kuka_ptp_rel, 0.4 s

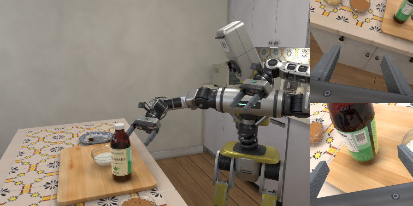R joints -32 72 37 135 -140 61 50, 441 -395 155, 85 -13 -52, -16 -99 -1, 110. L joints 119 37 -72 133 -95 77 -116, 350 13 321, 62 -46 -64, -62 -78 -4, 65. Torso joints 421. Camera 1367 199 568, -86 -46 -22, -47 88 -2

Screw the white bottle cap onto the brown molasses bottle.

R: PTP_REL {A1 -0.14, A2 -0.21, A3 -0.24, A4 0.01, A5 -0.38, A6 -0.22, A7 0.04}
R: GRIP(110.0)
